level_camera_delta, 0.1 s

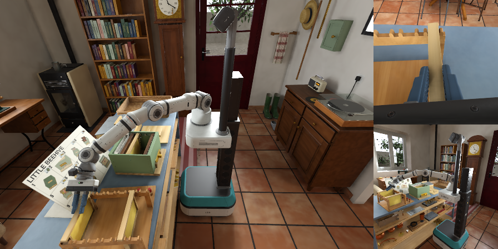R -470 670 402, -2 57 -82, -100 -8 -3, 19. Base. Camera 1647, -2 55 84, 100 4 0

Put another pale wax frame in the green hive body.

R500453500500500500481
